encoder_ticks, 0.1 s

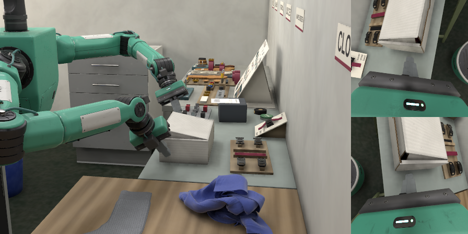R joints 58 74 -67 126 -109 48 -34, 539 -264 48, 49 44 -75, 87 -17 47, 0. L joints 91 41 -99 110 -98 41 -34, 597 39 73, 29 -59 -75, -89 12 -44, 0. Torso joints 523. Base. Camera 512 -1534 513, 4 96 -27, 100 -4 0
2708,2887,1281,3480,803,2589,1666,0,3080,2515,924,3301,938,2515,1661,0,523,0,0,2048

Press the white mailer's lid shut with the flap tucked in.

2699,2875,1275,3479,776,2589,1681,0,3055,2496,912,3281,920,2491,1623,0,522,0,0,2048
